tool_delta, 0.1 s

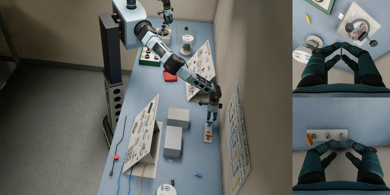R 450 1322 1131, 9 100 -2, 20 0 98, 24, tips 19 -20 131, 19 20 131, -19 20 131, -19 -20 131. L 218 1198 2086, 17 98 6, -36 0 93, 0, tips 19 8 131, 19 -7 131, -19 -8 131, -19 7 131. Base. Camera 1425, 2 71 70, 100 -2 0

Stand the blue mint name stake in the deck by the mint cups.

R500500507500500500499t500500500i500500500m500501500r500500500 L500500500500500500500t500497499i500508496m500506497r500495498 B500500500
